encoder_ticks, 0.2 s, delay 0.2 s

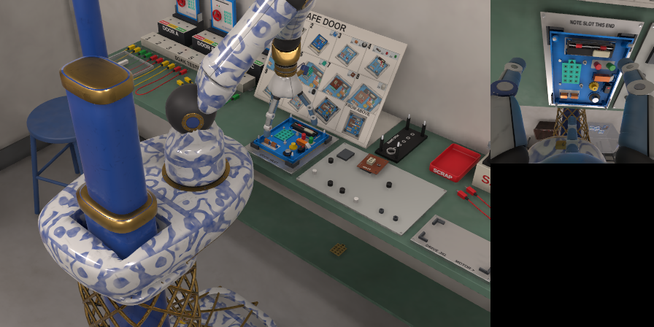R joints -141 -38 -126 125 -49 41 164, 428 36 72, 0 0 -100, -43 -90 0, 142, tips 0 -83 146, 70 41 146, -70 41 147. Torso joints 525. Base. Camera -719 -900 1061, 57 54 -61, 68 -73 -2
449,1614,614,3471,1488,2518,3915,142,0,-83,146,70,41,146,-70,41,147,525,0,0,2048

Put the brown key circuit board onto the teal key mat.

477,1607,615,3463,1485,2524,3875,123,0,-68,147,60,34,147,-60,34,147,525,0,0,2048
